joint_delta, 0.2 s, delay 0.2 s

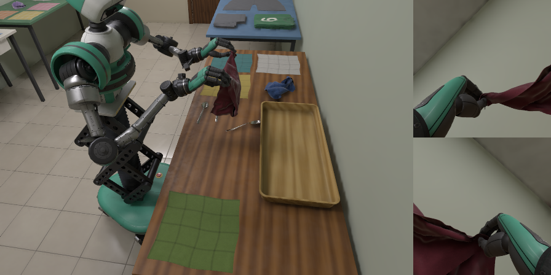R joints 29 42 -42 129 133 54 -102, 547 -124 1150, 95 3 -31, 31 0 95, 0, tips 15 48 121, 19 59 126, 4 57 124, -13 53 122, -28 55 109. L joints 38 46 -52 128 133 61 -97, 548 122 1149, 95 0 -31, -31 0 -95, 0, tips 18 -51 120, 16 -61 126, 4 -48 123, -13 -49 122, -27 -51 110. Torso joints 293. Base. Camera 626 -1031 1680, -13 74 -66, 99 15 -3

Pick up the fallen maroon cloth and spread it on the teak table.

R494494499497486500513500t504521489i501481492m500494497r500501500l500500500 L502496500503503508491501t501481489i503523491m500503498r500500500l500500500
